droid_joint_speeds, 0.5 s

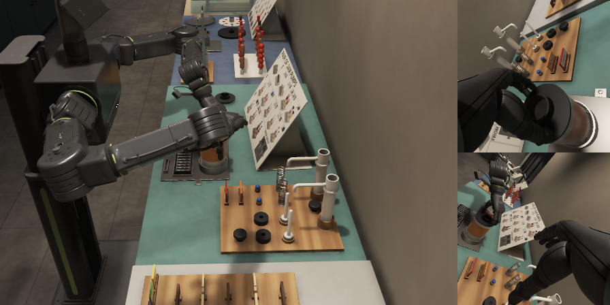R joints 132 75 -117 92 148 -70 -58, 475 -304 338, 11 32 -94, 30 89 34, 81, tips 13 -10 103, 18 89 104, 3 90 105, -11 90 102, -24 88 86. L joints 84 41 -86 128 59 -66 47, 430 24 152, 2 1 -100, -71 70 -1, 65, tips 12 0 104, 20 -81 105, 5 -76 105, -8 -34 52, -18 -34 47. Torso joints 682. Base. Camera 475 -1217 957, 0 81 -58, 100 -1 -1

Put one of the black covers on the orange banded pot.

[0.00, 0.00, 0.00, 0.01, 0.00, 0.00, 0.01, 0.00, 0.000, 0.000, 0.000, 0.000, 0.000, 0.000, 0.000, 0.000, 0.000, 0.000, 0.000, 0.000, 0.000, 0.000, 0.000, 0.08, 0.28, 0.15, -0.01, 0.41, 0.08, -0.30, 0.34, 0.000, 0.000, 0.000, -0.001, 0.008, -0.001, 0.000, 0.007, -0.001, 0.000, 0.001, 0.009, 0.002, 0.000, 0.003, 0.000, 0.000, 0.000, 0.000]
